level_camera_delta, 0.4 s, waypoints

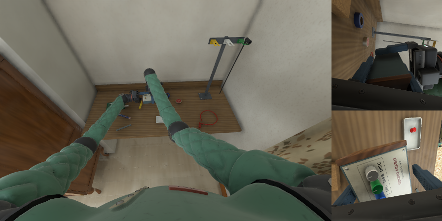R -110 770 707, 3 96 -26, 17 -27 -95, 110. L -151 768 739, 98 0 19, 2 -99 -11, 58. Camera 898, 0 80 60, 100 0 0

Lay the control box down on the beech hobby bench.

R500503500501500500460 L501497501500500499490
